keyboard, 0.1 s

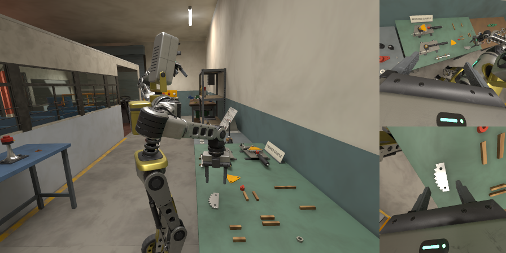R 103 398 713, 0 100 0, 99 0 -17, 62. L -58 -79 1342, 56 70 -44, -50 -13 -85, 110. Base. Camera 495, -1 22 98, 100 2 0

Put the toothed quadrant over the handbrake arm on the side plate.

B -1 0 -0.3
